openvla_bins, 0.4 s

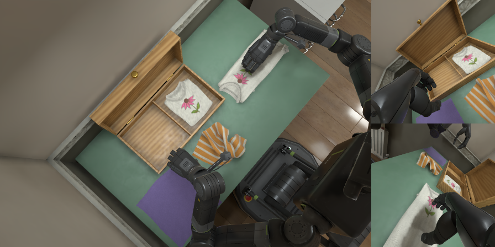R 299 -253 1321, -1 17 99, -66 74 -13, 76, tips 15 1 124, 21 92 125, 4 92 125, -13 93 122, -27 94 107. L 1 130 1127, -1 15 99, 75 66 -9, 33, tips 15 -23 124, 21 -70 125, 4 -71 125, -13 -70 121, -28 -73 109. Base. Camera 2115, 0 -15 -99

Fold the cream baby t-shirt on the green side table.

128 129 137 127 126 128 201 128 128 128 128 128 128 128 128 128 128 128 128 128 128 128 128 128 128 128 128 128 88 128 128 128 128 128 128 128 128 128 128 128 128 128 128 128 128 128 128
